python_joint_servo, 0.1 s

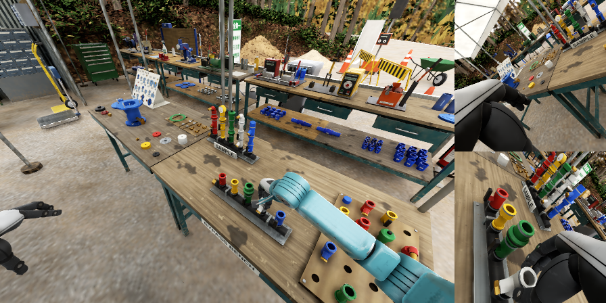R joints 28 31 -36 113 13 -85 46, 484 -200 97, 0 0 -100, 100 -9 0, 25, tips 16 27 124, 24 68 125, 7 67 125. L joints 102 111 -110 139 46 -38 41, 373 389 229, 26 -2 -97, -96 10 -26, 96, tips 15 12 123, 21 -106 124, 4 -106 125. Torso joints 367. Base. Head -8 38. Camera 134 -12 620, 78 -11 -61, -14 -99 0
right.servo_j([0.485, 0.542, -0.622, 1.980, 0.231, -1.492, 0.802])
right.gripper.move(0.025)
right.move_thumb(0.016, 0.027, 0.124)
right.move_index(0.024, 0.068, 0.125)
right.move_middle(0.007, 0.067, 0.125)
left.servo_j([1.776, 1.929, -1.926, 2.431, 0.806, -0.662, 0.719])
left.gripper.move(0.096)
left.move_thumb(0.015, 0.012, 0.123)
left.move_index(0.021, -0.106, 0.124)
left.move_middle(0.004, -0.106, 0.125)
torso.move(0.367)
base.move(0.000, 0.000, 0.000)
head.move(-0.139, 0.661)

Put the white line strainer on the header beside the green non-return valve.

right.servo_j([0.481, 0.542, -0.623, 1.977, 0.227, -1.484, 0.803])
right.gripper.move(0.010)
right.move_thumb(0.017, 0.041, 0.121)
right.move_index(0.023, 0.061, 0.124)
right.move_middle(0.006, 0.061, 0.122)
head.move(-0.138, 0.661)
